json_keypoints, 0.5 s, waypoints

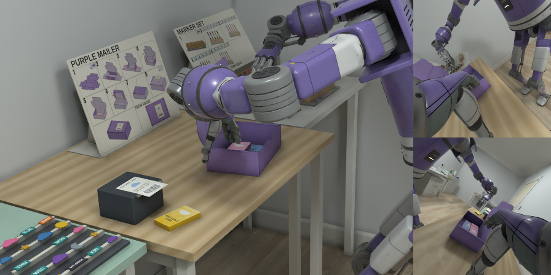R 432 -271 932, 1 40 -92, 3 91 40, 96, tips 16 -14 122, 21 108 123, 4 109 125, -12 109 120. L 413 214 905, 0 -3 -100, 25 97 -3, 96, tips 15 21 118, 21 -115 119, 4 -115 120, -12 -115 117. Base. Camera -145 1705 1548, 35 -87 -36, -93 -35 -5
{"right": {"points": [430.7, -319.2, 1041.9, 430.5, -323.9, 908.7, 434.2, -217.8, 955.5], "thumb": [15.5, -14.3, 122.3], "index": [21.0, 108.2, 123.3], "middle": [3.8, 108.7, 124.7], "ring": [-12.4, 108.6, 120.5]}, "left": {"points": [413.7, 217.5, 1025.1, 427.6, 270.3, 903.5, 398.8, 158.0, 906.8], "thumb": [15.2, 21.0, 117.9], "index": [21.1, -114.7, 119.1], "middle": [4.1, -115.0, 120.0], "ring": [-12.4, -115.1, 117.1]}, "base": [0.0, 0.0, 0.000]}

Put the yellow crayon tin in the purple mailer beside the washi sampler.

{"right": {"points": [430.9, -319.1, 1042.1, 430.7, -323.9, 908.9, 434.4, -217.8, 955.6], "thumb": [15.4, -14.4, 122.8], "index": [20.9, 108.3, 123.4], "middle": [3.9, 108.8, 124.7], "ring": [-12.4, 107.9, 120.9]}, "left": {"points": [450.4, 372.2, 996.3, 473.8, 421.5, 874.8, 424.0, 316.8, 878.0], "thumb": [15.2, 21.1, 117.9], "index": [21.1, -114.7, 118.2]}, "base": [0.1, -0.1, 0.000]}
